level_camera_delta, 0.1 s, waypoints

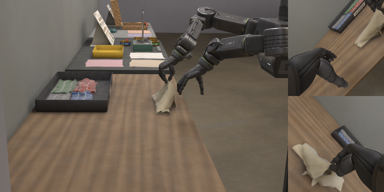R 107 450 1847, -2 100 0, -99 -2 -15, 0, tips 16 27 103, 18 38 104, 4 32 102, -10 38 100, -23 40 92. L 196 427 1575, 1 100 0, 99 -1 -11, 75, tips 13 4 105, 18 -83 106, 3 -83 105, -11 -83 102, -23 -83 89. Base. Camera 570, 0 27 96, 100 -1 0

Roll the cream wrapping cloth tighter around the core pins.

R507534500499506508500t500520492i497485492m500498498l500500500 L500500500500500500499t500500500i500500500m500500500r500500500l500499500 B501500500
